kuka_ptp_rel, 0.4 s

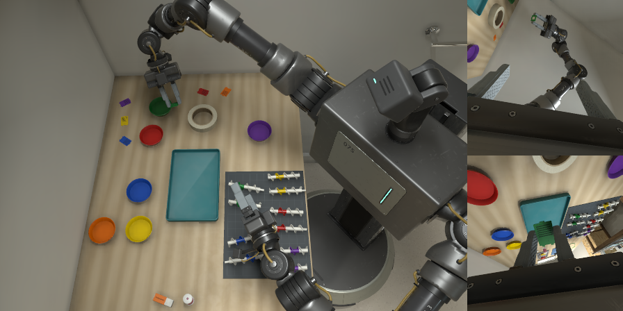R joints 146 48 120 85 61 58 95, 338 -611 187, 14 58 -80, -88 44 17, 27. L joints 65 15 -72 110 -23 10 -2, 392 -171 280, -25 -97 0, 28 -8 96, 110. Torso joints 684. Base. Camera 625 158 1251, -26 -40 -88, -78 62 -5

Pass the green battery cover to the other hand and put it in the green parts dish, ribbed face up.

R: PTP_REL {A1 -10.12, A2 -0.81, A3 -1.11, A4 -9.17, A5 -6.25, A6 -7.12, A7 -5.62}
R: GRIP(0.0)
L: PTP_REL {A1 -0.02, A2 0.05, A3 0.01, A4 -0.04, A5 0.00, A6 0.10, A7 -0.03}
